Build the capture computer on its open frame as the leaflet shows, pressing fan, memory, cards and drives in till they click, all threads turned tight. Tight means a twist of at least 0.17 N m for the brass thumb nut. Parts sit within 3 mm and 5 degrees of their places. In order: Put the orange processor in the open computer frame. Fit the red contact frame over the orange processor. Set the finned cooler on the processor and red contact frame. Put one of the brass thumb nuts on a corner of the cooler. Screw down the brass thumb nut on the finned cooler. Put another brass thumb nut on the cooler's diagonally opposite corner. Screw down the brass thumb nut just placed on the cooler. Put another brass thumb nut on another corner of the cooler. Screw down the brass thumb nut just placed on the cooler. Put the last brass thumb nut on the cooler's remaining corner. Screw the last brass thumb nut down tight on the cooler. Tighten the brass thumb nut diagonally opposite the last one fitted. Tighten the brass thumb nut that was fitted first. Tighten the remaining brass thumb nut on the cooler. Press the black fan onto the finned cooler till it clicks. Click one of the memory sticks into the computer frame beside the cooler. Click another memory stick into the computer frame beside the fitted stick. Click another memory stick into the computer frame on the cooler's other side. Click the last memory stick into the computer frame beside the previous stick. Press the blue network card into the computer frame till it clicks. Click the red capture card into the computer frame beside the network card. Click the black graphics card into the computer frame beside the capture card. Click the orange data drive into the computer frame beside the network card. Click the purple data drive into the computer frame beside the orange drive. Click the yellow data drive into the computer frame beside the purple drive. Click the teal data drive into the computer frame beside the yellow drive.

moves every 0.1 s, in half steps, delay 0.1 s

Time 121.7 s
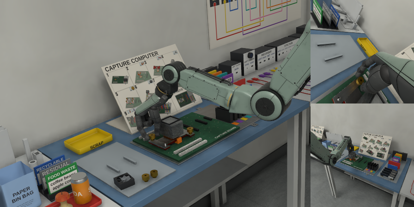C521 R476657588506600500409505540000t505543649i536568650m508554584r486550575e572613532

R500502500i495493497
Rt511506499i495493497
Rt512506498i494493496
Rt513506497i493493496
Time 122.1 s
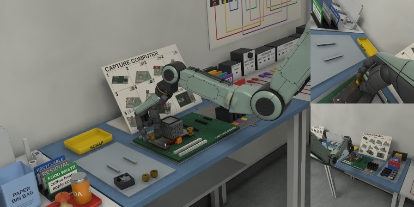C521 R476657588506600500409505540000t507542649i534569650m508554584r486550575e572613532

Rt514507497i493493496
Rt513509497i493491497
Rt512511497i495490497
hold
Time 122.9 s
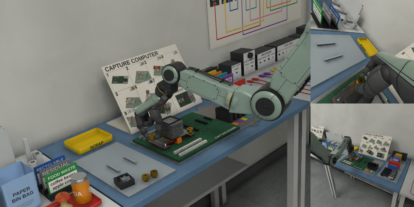C521 R476657588506600500409505540012t521534649i521576650m508554584r486550575e572613532

Rt487502500i512498500
Rt483507500i515493500
Rt486508499i513492499
Rt495509499i504492499
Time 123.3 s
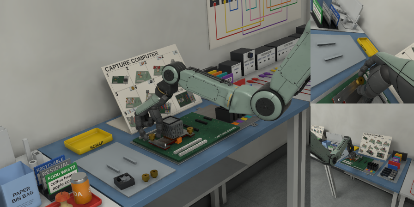C521 R476657588506600500409505540011t509534649i533576651m508554584r486550575e572613532

Rt504510499i497490498
Rt509511499i493488497
Rt511507500i495492498
Rt510506500i495493498
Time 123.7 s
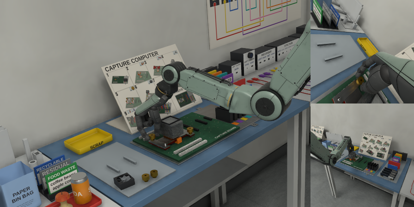C521 R476657588506600500409505540000t505543648i536567650m508554584r486550575e572613532

Rt511506499i495493497
Rt511506499i494493497
Rt512507498i493493496
Rt513508497i493492496
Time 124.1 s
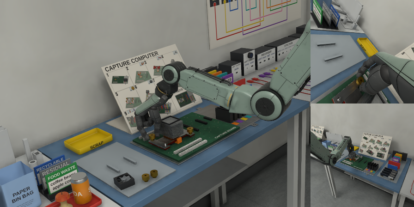C521 R476657588506600500409505540002t508540649i533570650m508554584r486550575e572613532

Rt513509497i493491496
Rt512510497i495490497
Ri497489497
Rt504499500i498501500
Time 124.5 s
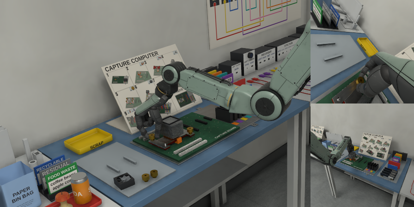C521 R476657588506600500409505540008t518537649i523574650m508554584r486550575e572613532

Rt502497500i499503500
Rt501495499i499505499
Rt497497499i502503499
Rt490500500i509500500
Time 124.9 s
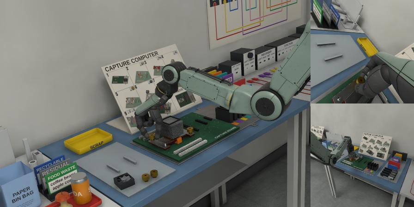C521 R476657588506600500409505540013t522534649i521577650m508554584r486550575e572613532

Rt484505500i515495500
Rt484508500i515492500
Rt491509500i508492500
Rt501510500i500491499
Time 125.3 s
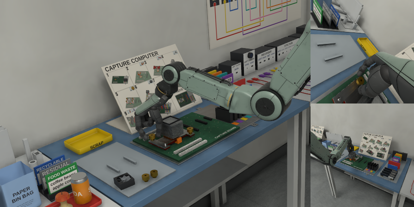C521 R476657588506600500409505540009t506536649i536574650m508554584r486550575e572613532

Rt508511499i494489497
Rt509510499i493489497
Rt510506500i495493498
Ri495494498
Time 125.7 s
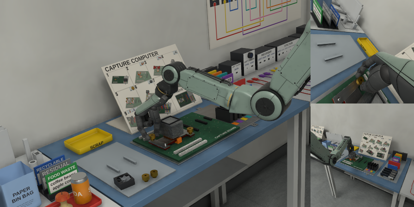C521 R476657588506600500409505540000t506544649i535566650m508554584r486550575e572613532

Rt511505499i495494497
Rt512506498i494494497
Rt512507497i493493496
Rt513508497i493493497
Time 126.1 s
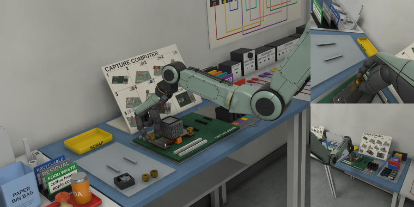C521 R476657588506600500409505540002t509540649i532570650m508554584r486550575e572613532

Rt512509497i493491497
Rt511511497
Ri498490497
Rt503498499i499502499
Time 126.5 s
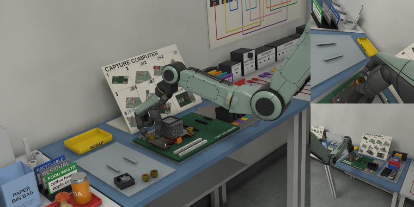C521 R476657588506600500409505540009t518536649i522574651m508554584r486550575e572613532

Rt502496499i499505499
Rt500496500i501505500
Rt493498500i506502500
Rt486503500i513497500
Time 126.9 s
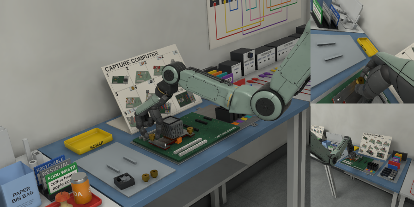C521 R476657588506600500409505540014t521533649i521578650m508554584r486550575e572613532

Rt483508500i515493500
Rt488509500i511491500
Rt497509499i503491499
Rt505510499i496490498
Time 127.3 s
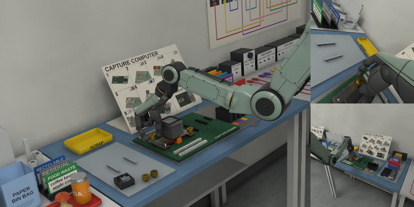C521 R476657588506600500409505540006t504538649i537572650m508554584r486550575e572613532

Rt509511499i493489497
Rt510506500i494492498
Rt510506500i495493498
Rt510506499i495493497
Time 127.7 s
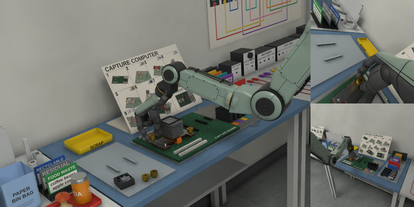C521 R476657588506600500409505540000t506543649i535568650m508554584r486550575e572613532

Rt511506498i494493496
Rt513507498i494493496
Rt513508497i493492496
Rt514509497i494491497
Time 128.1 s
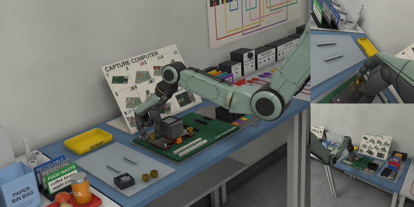C521 R476657588506600500409505540004t509539649i530571650m508554584r486550575e572613532

Ri495490497
R501500498t509512497
Rt503499500i498501500
Rt501496500i498504500
